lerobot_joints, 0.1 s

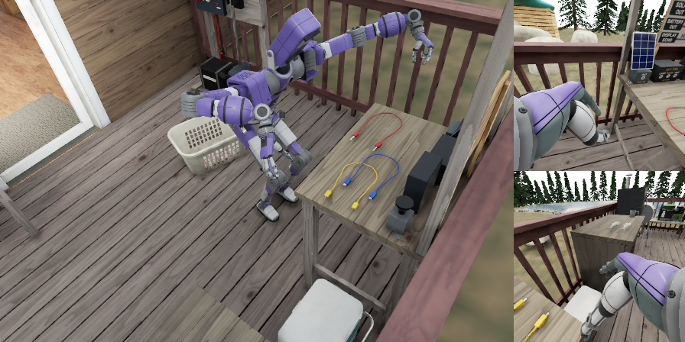R joints 49 111 -5 134 -117 72 -48, 481 -381 155, 54 20 -82, 34 -94 0, 96, tips 15 -12 123, 21 106 124, 4 106 125, -13 107 122. L joints 131 80 -73 35 117 -86 -18, 472 619 140, 12 -56 -82, -98 -21 0, 20, tips 15 -22 124, 15 -71 126, 6 -44 75, -10 -40 66. Torso joints 296. Base. Camera 1271 -1113 1256, -55 42 -72, 68 73 -10
{"right_j1.pos": 49.4, "right_j2.pos": 111.4, "right_j3.pos": -4.7, "right_j4.pos": 133.8, "right_j5.pos": -116.9, "right_j6.pos": 71.7, "right_j7.pos": -47.8, "right_grip.pos": 100, "right_thumb_x.pos": 14.9, "right_thumb_y.pos": -12.1, "right_thumb_z.pos": 123.0, "right_index_x.pos": 21.1, "right_index_y.pos": 105.7, "right_index_z.pos": 124.2, "right_middle_x.pos": 4.0, "right_middle_y.pos": 106.3, "right_middle_z.pos": 125.3, "right_ring_x.pos": -12.5, "right_ring_y.pos": 106.7, "right_ring_z.pos": 121.6, "left_j1.pos": 130.6, "left_j2.pos": 79.6, "left_j3.pos": -72.6, "left_j4.pos": 35.2, "left_j5.pos": 117.3, "left_j6.pos": -85.9, "left_j7.pos": -17.9, "left_grip.pos": 20, "left_thumb_x.pos": 14.8, "left_thumb_y.pos": -22.5, "left_thumb_z.pos": 124.1, "left_index_x.pos": 15.1, "left_index_y.pos": -70.7, "left_index_z.pos": 125.6, "left_middle_x.pos": 6.1, "left_middle_y.pos": -43.5, "left_middle_z.pos": 74.6, "left_ring_x.pos": -10.1, "left_ring_y.pos": -40.4, "left_ring_z.pos": 66.2, "t1.pos": 296.4, "forward.pos": 0.0, "left.pos": 0.0, "turn_left.pos": 0.0}

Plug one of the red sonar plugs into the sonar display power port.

{"right_j1.pos": 49.6, "right_j2.pos": 111.3, "right_j3.pos": -5.0, "right_j4.pos": 133.7, "right_j5.pos": -116.8, "right_j6.pos": 71.6, "right_j7.pos": -48.0, "right_grip.pos": 100, "right_thumb_x.pos": 14.9, "right_thumb_y.pos": -12.0, "right_thumb_z.pos": 123.1, "right_index_x.pos": 21.1, "right_index_y.pos": 105.6, "right_index_z.pos": 124.3, "right_middle_x.pos": 3.9, "right_middle_y.pos": 106.3, "right_middle_z.pos": 125.3, "right_ring_x.pos": -12.6, "right_ring_y.pos": 106.7, "right_ring_z.pos": 121.6, "left_j1.pos": 130.6, "left_j2.pos": 79.9, "left_j3.pos": -72.6, "left_j4.pos": 35.8, "left_j5.pos": 117.3, "left_j6.pos": -85.7, "left_j7.pos": -17.5, "left_grip.pos": 20, "left_thumb_x.pos": 14.8, "left_thumb_y.pos": -22.4, "left_thumb_z.pos": 124.1, "left_index_x.pos": 14.6, "left_index_y.pos": -70.7, "left_index_z.pos": 125.6, "left_middle_x.pos": 6.1, "left_middle_y.pos": -43.5, "left_middle_z.pos": 74.7, "left_ring_x.pos": -9.8, "left_ring_y.pos": -40.4, "left_ring_z.pos": 65.7, "t1.pos": 296.4, "forward.pos": 0.2, "left.pos": -1.2, "turn_left.pos": 0.0}
